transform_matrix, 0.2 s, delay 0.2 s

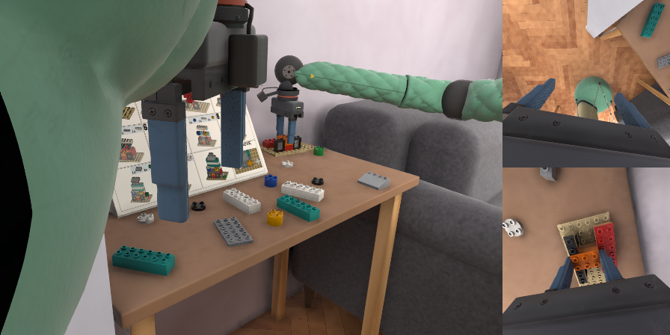R 892 -344 784, 0 0 -100, 96 -29 0, 46. L 408 434 994, 0 0 -100, 41 -91 0, 110. Base. Camera 177 645 1113, 62 -71 -34, -75 -66 3
right matrix: 0.295 0.956 0.001 0.892 0.956 -0.295 0.001 -0.344 0.001 0.000 -1.000 0.784; gripper: 0.046
left matrix: 0.914 0.406 -0.003 0.408 0.406 -0.914 -0.005 0.434 -0.005 0.003 -1.000 0.994; gripper: 0.110
base: 0.000 0.000 0.000

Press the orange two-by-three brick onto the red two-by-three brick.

right matrix: 0.295 0.956 -0.001 0.892 0.956 -0.295 0.009 -0.345 0.008 -0.004 -1.000 0.784; gripper: 0.061
left matrix: 0.914 0.407 -0.002 0.407 0.407 -0.914 -0.005 0.434 -0.004 0.004 -1.000 0.995
